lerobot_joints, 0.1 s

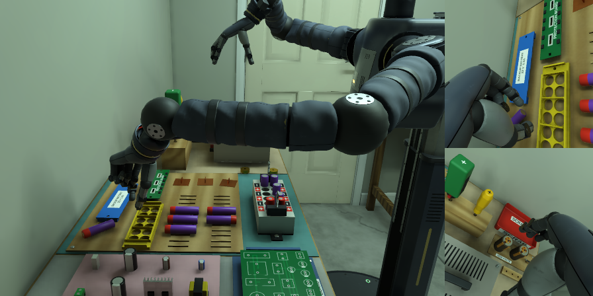R joints 100 47 -71 121 -106 98 -110, 484 -155 287, 0 0 -100, 100 0 0, 96, tips 15 -12 123, 21 106 124, 4 106 125, -13 107 122, -28 104 102. L joints 71 54 -70 65 100 -56 -54, 663 380 70, 16 12 -98, -60 80 0, 13, tips 15 -27 125, 15 -66 125, 6 -44 74, -10 -40 66, -21 -39 59. Torso joints 687. Base. Camera 443 1026 430, 6 -93 -35, -100 -6 1
{"right_j1.pos": 100.0, "right_j2.pos": 47.0, "right_j3.pos": -71.2, "right_j4.pos": 121.3, "right_j5.pos": -106.4, "right_j6.pos": 98.0, "right_j7.pos": -109.8, "right_grip.pos": 100, "right_thumb_x.pos": 14.9, "right_thumb_y.pos": -12.0, "right_thumb_z.pos": 123.1, "right_index_x.pos": 21.1, "right_index_y.pos": 105.6, "right_index_z.pos": 124.2, "right_middle_x.pos": 3.9, "right_middle_y.pos": 106.3, "right_middle_z.pos": 125.3, "right_ring_x.pos": -12.5, "right_ring_y.pos": 106.7, "right_ring_z.pos": 121.6, "right_little_x.pos": -28.1, "right_little_y.pos": 104.4, "right_little_z.pos": 102.2, "left_j1.pos": 71.4, "left_j2.pos": 53.9, "left_j3.pos": -70.3, "left_j4.pos": 65.1, "left_j5.pos": 99.5, "left_j6.pos": -56.3, "left_j7.pos": -54.2, "left_grip.pos": 13, "left_thumb_x.pos": 15.1, "left_thumb_y.pos": -27.1, "left_thumb_z.pos": 124.6, "left_index_x.pos": 15.3, "left_index_y.pos": -66.0, "left_index_z.pos": 125.1, "left_middle_x.pos": 6.4, "left_middle_y.pos": -43.9, "left_middle_z.pos": 73.7, "left_ring_x.pos": -10.1, "left_ring_y.pos": -40.0, "left_ring_z.pos": 65.8, "left_little_x.pos": -21.4, "left_little_y.pos": -38.8, "left_little_z.pos": 59.3, "t1.pos": 686.6, "forward.pos": 0.0, "left.pos": 0.0, "turn_left.pos": 0.0}

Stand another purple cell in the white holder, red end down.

{"right_j1.pos": 100.0, "right_j2.pos": 47.0, "right_j3.pos": -71.2, "right_j4.pos": 121.3, "right_j5.pos": -106.3, "right_j6.pos": 97.9, "right_j7.pos": -109.8, "right_grip.pos": 100, "right_thumb_x.pos": 14.9, "right_thumb_y.pos": -12.0, "right_thumb_z.pos": 123.1, "right_index_x.pos": 21.1, "right_index_y.pos": 105.6, "right_index_z.pos": 124.3, "right_middle_x.pos": 3.9, "right_middle_y.pos": 106.3, "right_middle_z.pos": 125.3, "right_ring_x.pos": -12.6, "right_ring_y.pos": 106.7, "right_ring_z.pos": 121.6, "right_little_x.pos": -28.2, "right_little_y.pos": 104.3, "right_little_z.pos": 102.2, "left_j1.pos": 72.3, "left_j2.pos": 47.9, "left_j3.pos": -71.6, "left_j4.pos": 56.5, "left_j5.pos": 95.1, "left_j6.pos": -51.8, "left_j7.pos": -52.4, "left_grip.pos": 13, "left_thumb_x.pos": 15.0, "left_thumb_y.pos": -27.3, "left_thumb_z.pos": 124.5, "left_index_x.pos": 15.1, "left_index_y.pos": -65.8, "left_index_z.pos": 125.0, "left_middle_x.pos": 6.3, "left_middle_y.pos": -44.0, "left_middle_z.pos": 73.6, "left_ring_x.pos": -10.2, "left_ring_y.pos": -39.9, "left_ring_z.pos": 65.8, "left_little_x.pos": -21.1, "left_little_y.pos": -39.0, "left_little_z.pos": 58.6, "t1.pos": 686.7, "forward.pos": 0.0, "left.pos": 0.0, "turn_left.pos": 0.0}
